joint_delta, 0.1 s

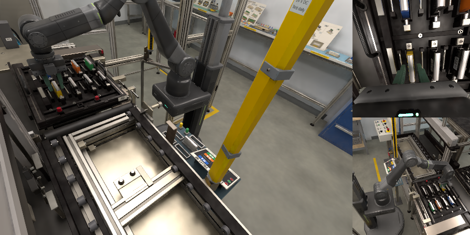R joints -1 45 61 0 74 85, 666 -54 224, 0 0 -100, -99 -11 0, 30. Torso joints 438. Base. Camera 652 712 686, -49 -56 -67, -82 56 13

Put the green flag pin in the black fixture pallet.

R496478500500521504500 B500500500
